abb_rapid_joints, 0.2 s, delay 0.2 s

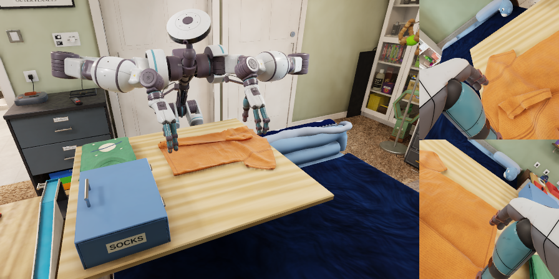R joints -24 118 64 122 68 -63 64, 722 -250 920, 1 0 -100, 100 3 1, 119, tips 21 -13 152, 30 128 154, 5 130 155. L joints 132 48 -86 119 61 -84 74, 740 122 934, 0 -1 -100, -100 -4 0, 119, tips 21 13 152, 30 -130 153, 6 -130 154. Torso joints 267. Base. Camera 1668 -394 1407, -84 28 -46, 33 94 -2
T_ROB_R: MoveAbsJ [-23.9,117.7,64.0,121.7,68.2,-63.2,63.7], vmax, fine, tool0;
T_ROB_R: g_MoveTo 119.0;
T_ROB_R: Set_thumb [20.9,-13.3,151.8];
T_ROB_R: Set_index [29.7,128.2,154.1];
T_ROB_R: Set_middle [5.4,130.1,154.7];
T_ROB_L: MoveAbsJ [131.9,47.9,-85.5,118.6,61.5,-84.5,73.8], vmax, fine, tool0;
T_ROB_L: g_MoveTo 119.0;
T_ROB_L: Set_thumb [21.0,13.3,151.7];
T_ROB_L: Set_index [30.0,-130.1,153.3];
T_ROB_L: Set_middle [5.7,-129.9,153.9];
Set_torso [267.4];
Set_base [0.0,0.0,0.0];

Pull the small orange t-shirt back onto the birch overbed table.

T_ROB_R: MoveAbsJ [-24.4,118.0,64.2,121.6,67.8,-63.1,64.1], vmax, fine, tool0;
T_ROB_R: Set_thumb [21.1,-13.4,151.8];
T_ROB_R: Set_index [29.7,130.2,153.9];
T_ROB_R: Set_middle [5.4,130.4,154.6];
T_ROB_L: MoveAbsJ [131.7,49.4,-86.1,121.9,60.9,-84.6,75.3], vmax, fine, tool0;
T_ROB_L: Set_thumb [21.1,13.4,151.6];
T_ROB_L: Set_index [29.9,-130.0,153.0];
T_ROB_L: Set_middle [5.7,-130.1,153.9];
Set_base [0.0,-0.1,0.0];
